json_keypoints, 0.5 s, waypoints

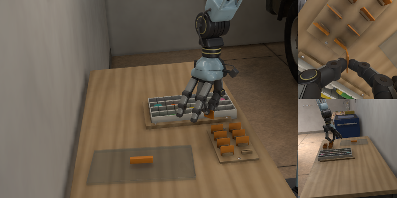R 559 34 99, 9 3 -100, 95 28 9, 0, tips 0 -12 176, 30 106 171, 0 10 178, -30 106 170. Camera 1320 1208 723, -39 -84 -38, -89 45 -7
{"arm": {"points": [548.8, 30.3, 218.6, 549.9, 30.7, 98.2, 569.0, 36.4, 100.0], "thumb": [0.0, -11.6, 175.9], "index": [30.3, 106.2, 170.8], "middle": [0.0, 9.9, 178.0], "ring": [-30.3, 106.2, 170.3]}}

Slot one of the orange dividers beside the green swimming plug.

{"arm": {"points": [558.9, -89.3, 208.1, 560.2, -90.2, 87.7, 579.1, -96.5, 89.6], "thumb": [0.0, -7.1, 173.9], "index": [30.3, 105.6, 171.3], "middle": [0.0, 3.2, 175.3], "ring": [-30.3, 105.9, 170.7]}}
